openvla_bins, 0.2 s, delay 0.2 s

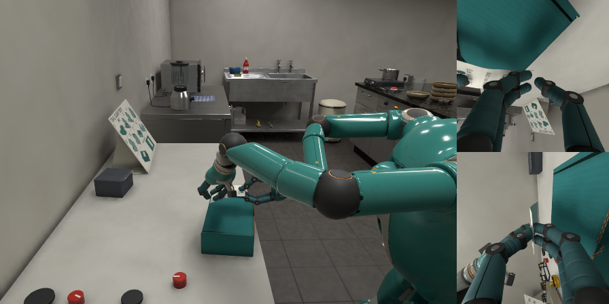R 50 124 1037, -99 11 10, 14 93 34, 0, tips 0 -7 145, 12 6 145, -12 6 146. L -52 133 1002, -27 63 73, -88 13 -45, 3, tips 0 11 145, 12 -10 146, -12 -9 146. Base. Camera 636, 2 -93 -36

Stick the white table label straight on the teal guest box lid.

127 135 130 128 129 126 0 128 128 128 128 128 128 128 128 128 128 131 136 128 128 128 8 128 128 128 128 128 128 128 128 128 128 128 128
